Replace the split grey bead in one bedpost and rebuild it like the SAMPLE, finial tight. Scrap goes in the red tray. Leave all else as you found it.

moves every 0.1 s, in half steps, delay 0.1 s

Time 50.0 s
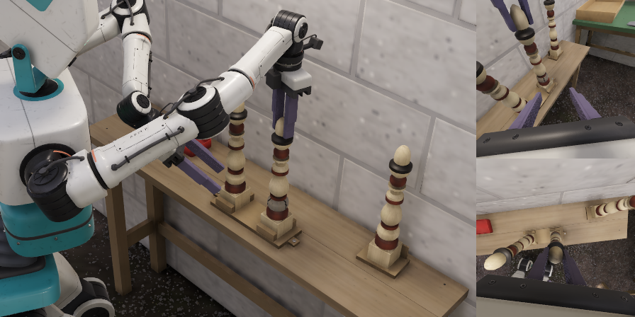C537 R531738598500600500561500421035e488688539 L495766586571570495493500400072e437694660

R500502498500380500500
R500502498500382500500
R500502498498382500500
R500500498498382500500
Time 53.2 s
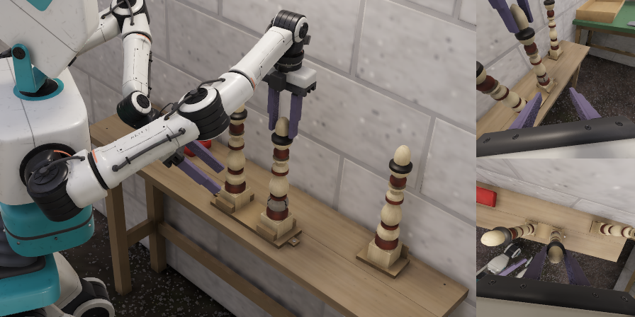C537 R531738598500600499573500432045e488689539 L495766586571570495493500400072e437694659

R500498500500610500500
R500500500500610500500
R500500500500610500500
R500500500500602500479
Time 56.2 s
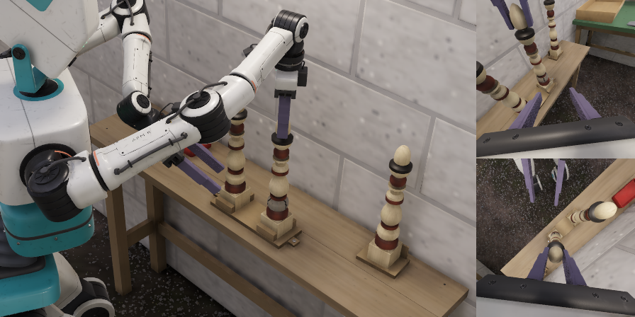C537 R531738598500600500499500600034e489691539 L495766586571570495493500400072e437694660

R500492500502398500500
R500498500500436498500
R500500500500476498500
hold
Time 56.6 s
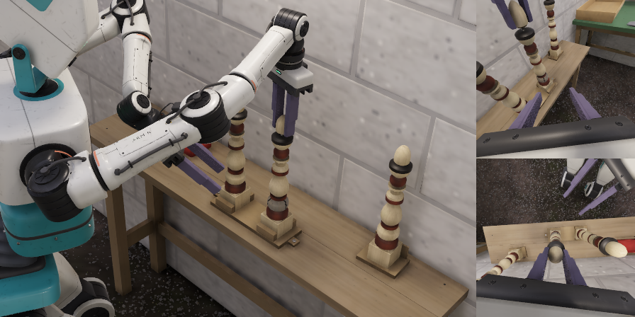C537 R531737598500600500443500582034e489691539 L495766586571570495493500400072e437694660

hold
R500484500
R500468496500504500500
R502466482500516500500
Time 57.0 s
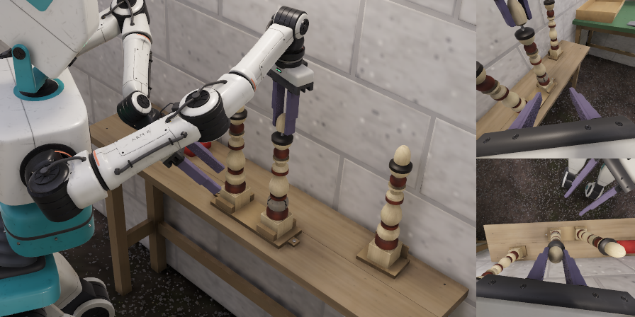C537 R532735598500600501443500582034e489690540 L495766586571570495493500400072e437694660

R509476461500530500500
R520498434500548502500
R527522419500560502500e527504415
R534558425500560502500
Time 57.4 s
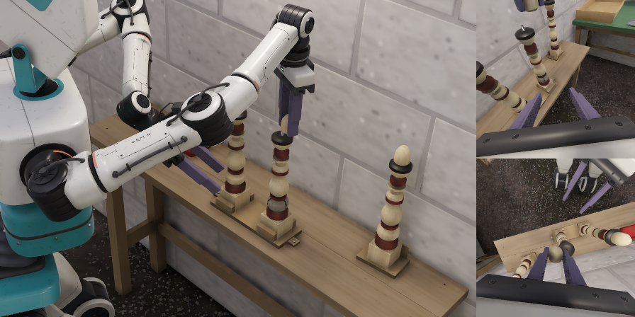C537 R535732587500600501468500595034e490688532 L495766586571570495493500400072e437694660

R535584441500552500500
R535602461500544500500
R532608473500540500500
R528612480500542500500
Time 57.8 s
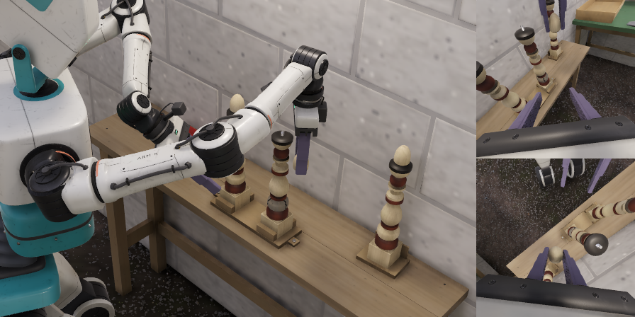C537 R542751575500600500505500600034e496695518 L495766586571570495493500400072e437694660

R527612484500544500500
R527614484500546500500
R527612482500548500500
R524612478500552498500
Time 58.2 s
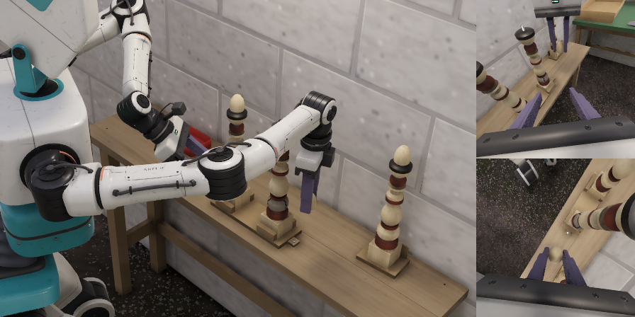C537 R547773572499600500534500594034e498707515 L495766586571570495493500400072e437694660

R520612478500550498500
R517610483502538498500
R511604489500526498500
R506588496500514500500
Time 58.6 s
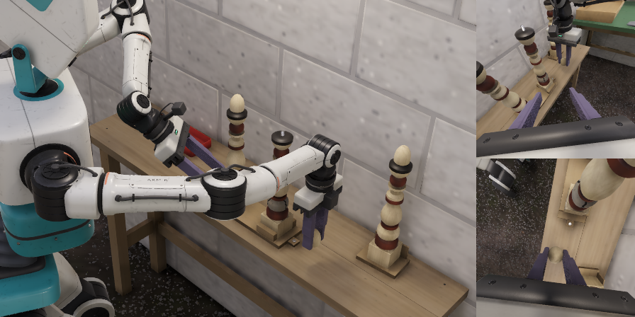C537 R552800567500600500567500575034e499719515 L495766586571570495493500400072e437694660

R500570500
R500548500
R500532500
R502516500
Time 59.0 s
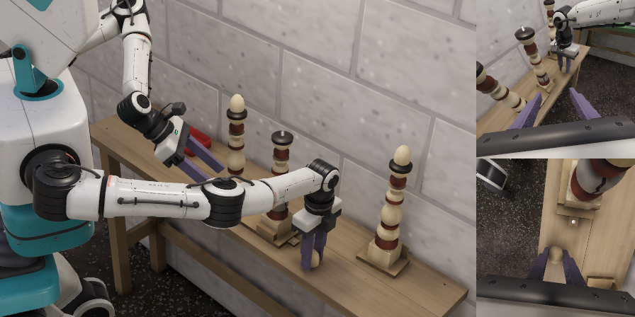C537 R552814567500600500569500572034e498727519 L495766586571570495493500400072e437694660

R500508500500500498523
hold
hold
hold
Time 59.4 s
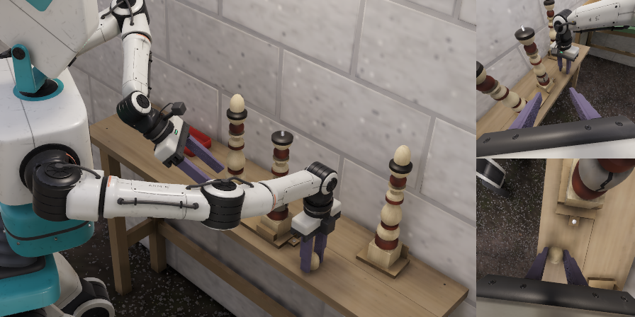C537 R552816567501600500569499572049e498728519 L495766586571570495493500400072e437694660

hold
hold
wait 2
R500484500
R500466500
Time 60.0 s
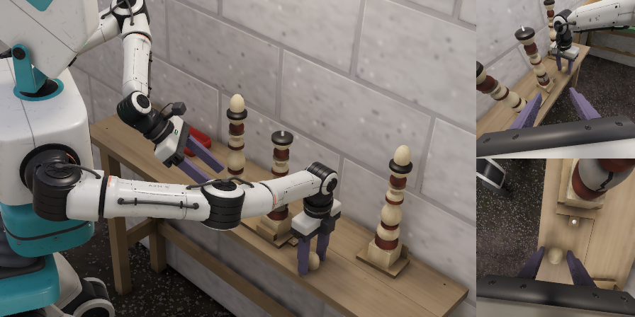C537 R552815567500600500569500572057e498729519 L495766586571570495493500400072e437694660

R500444500
R494428504504502506507
R480416520520510520500
R463410539537518535513
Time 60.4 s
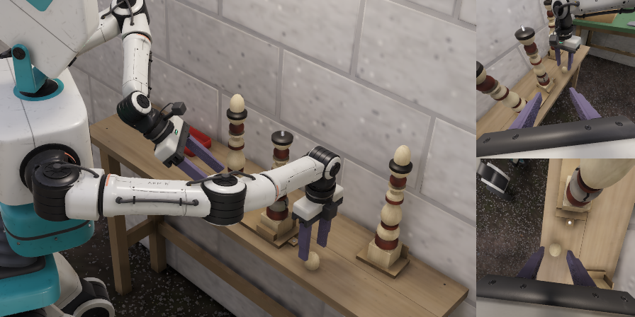C537 R551802568498600503571499571057e498723516 L495766586571570495493500400072e437694660

R454402552556526547500
R451398558569532554500
R456402554568530548500e497520438
R464414549560526539500e493524436
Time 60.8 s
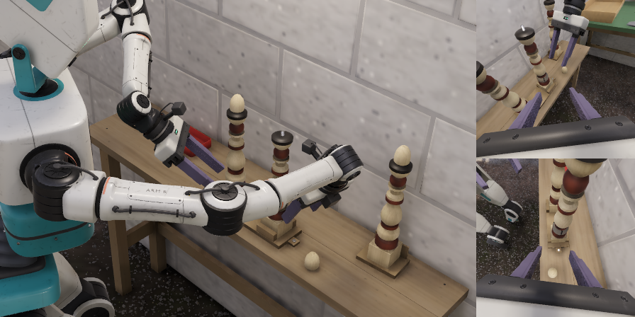C537 R542780579470583548584499554070e499722508 L495766586571570495493500400072e437694660

R473442540542518527500
R481474532525510516500
R490492519513504507500
hold
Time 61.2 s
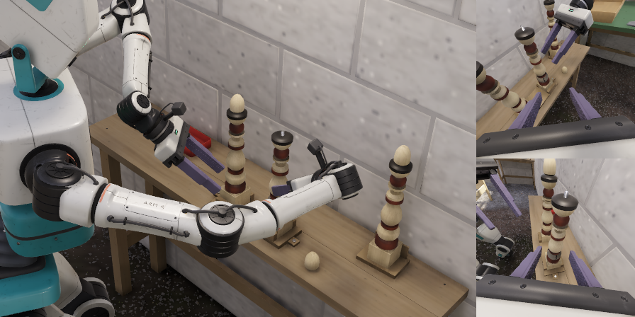C537 R536770587465561571590500544070e497727498 L495766586571570495493500400072e437694660

hold
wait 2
R498502502
hold
hold
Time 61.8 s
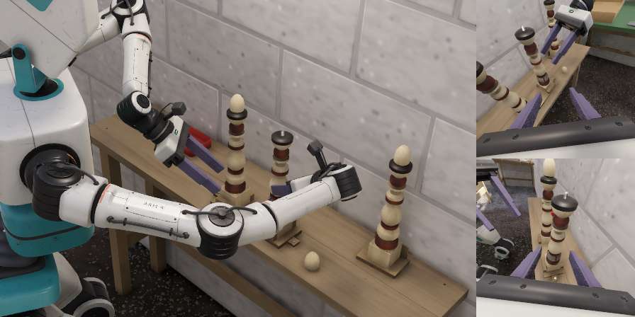C537 R536770588465560572590500544070e497727498 L495766586571570495493500400072e437694660

hold
R495508510
R488518523
R483528534
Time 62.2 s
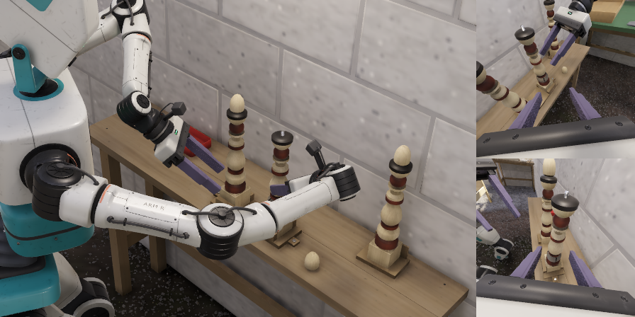C537 R535771589465560572590500544070e497728498 L495766586571570495493500400072e437694659

R483532538500502500500
R481534538
R481532538
R485528533
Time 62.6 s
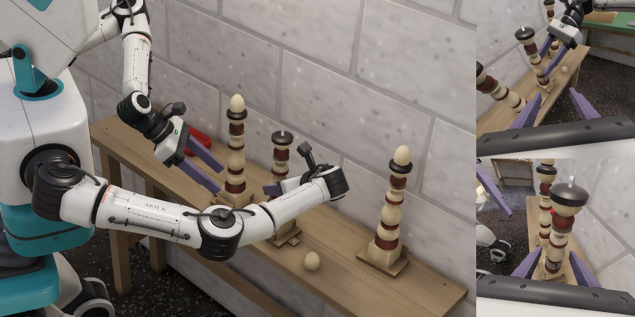C537 R531778597465560572590500544070e497731501 L495766586571570495493500400072e437694659

R488522525
R493512515
hold
hold
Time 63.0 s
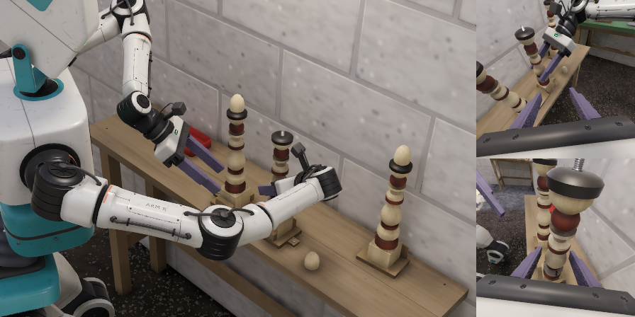C537 R529782602465560572590500544070e497734504 L495766586571570495493500400072e437694659

R500500500500500500467
hold
hold
hold
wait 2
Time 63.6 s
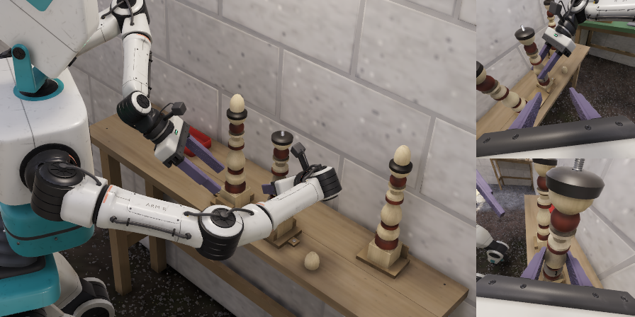C537 R529782602465560572590500544048e497734504 L495766586571570495493500400072e437694660

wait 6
R500488498
R500474500
R500456500
R500440500
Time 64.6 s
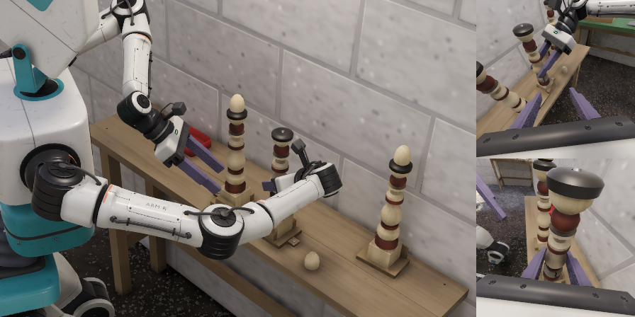C537 R529778602465560572590500543048e497733503 L495766586571570495493500400072e437694660

R500424500
R500412500
R500406500
R500404500
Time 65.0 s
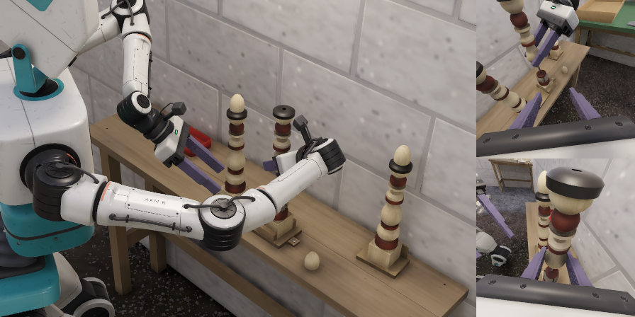C537 R529761602466561572590500543048e498726502 L495766586571570495493500400072e437694660

R500406500e502450502
R500406500
R500410500
R500416500
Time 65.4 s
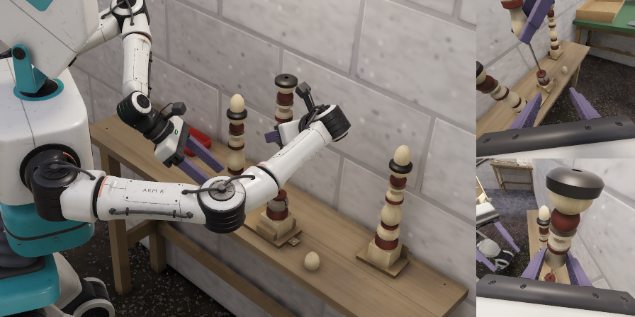C537 R529741602466561572590500543048e499715503 L495766586571570495493500400072e437694660

R504430496502502502500
R511444489502504500500 L502502500
R528450474500510500500 L512506503500496500500
R545448460500518500500 L525514508500490500500
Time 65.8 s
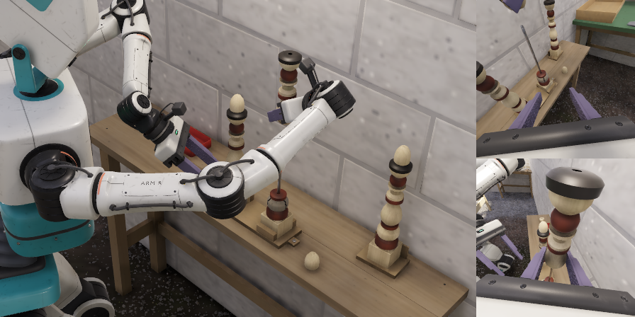C537 R530728601466560573591500542048e498708504 L495766586572570495493500400072e437694659

R556444455500522500500 L541524515500484500500
R558440455500522500500 L556532521500480500497e520520472
R555434459500522500500 L568536526500474498500
R549434462500522500500 L572536526500472498500
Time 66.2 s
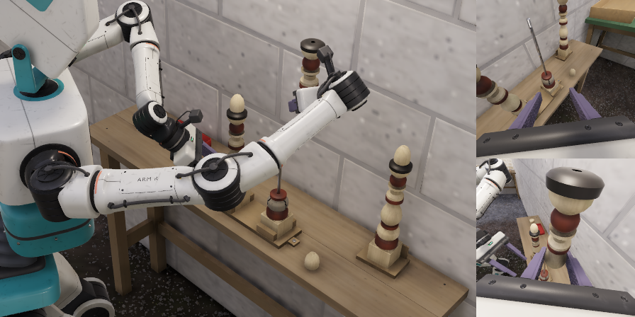C537 R541715592477560577596500528048e497702502 L504771589571570503504500400072e440698656

R541442466500520500500 L570534524500474498500
R534454471500516500500 L562532523500476498500
R526466478500512498500 L546528516500484500500
R517478485500508498500 L529520510500492500500
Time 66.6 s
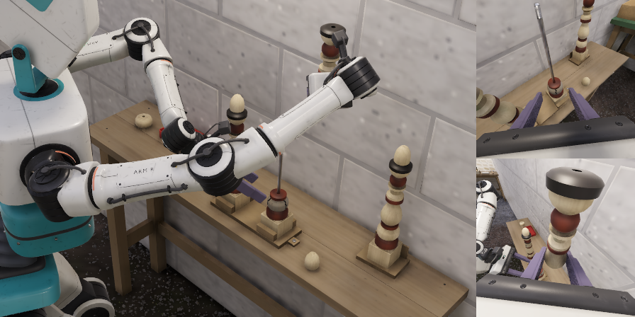C537 R551702583490560580599500513048e496694504 L520779595569570519526500403069e445705648

R507488493500504500500 L514510505
R502496498
hold
hold
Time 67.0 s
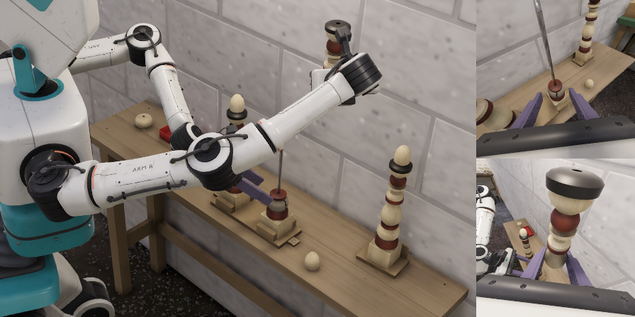C537 R553700582492560580599500510048e495692504 L523781595569570520528500404069e446708646

L512512503e502502496
L527524508
L537536509
L539540511
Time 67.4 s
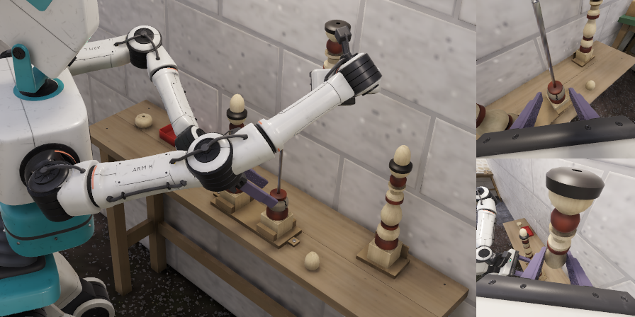C537 R553700582492560580599500510048e495692504 L527785596569570520528500404069e447709645

L535536511
L529528508500500498500
L516516505
hold
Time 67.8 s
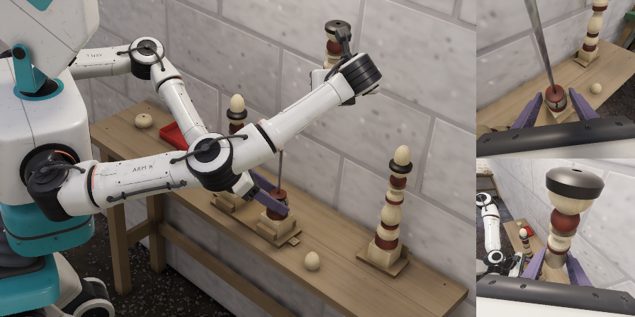C537 R553700582492560580599500510048e495692504 L534792598569569520528500404069e448715642

L502500500
L500500500500500500472
hold
hold
hold
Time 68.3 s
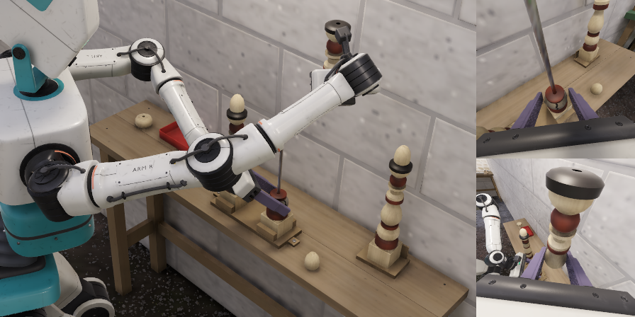C537 R553700582492560580599500510048e495692504 L534793599569569520528500404056e448716642

hold
hold
L500484500
L500466500
L500444500
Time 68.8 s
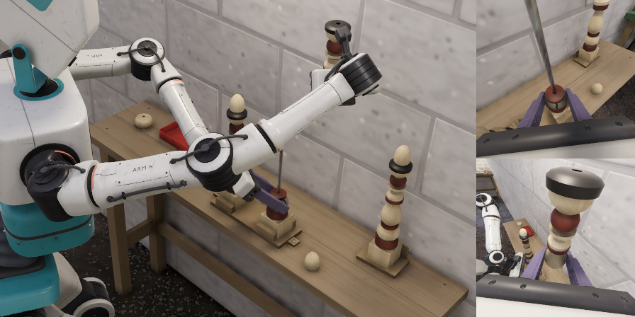C537 R553700582492560580599500510048e495692504 L534791599569569520528500404052e448716642

L500424500e495448506
L500404500
L500392500
L500388500
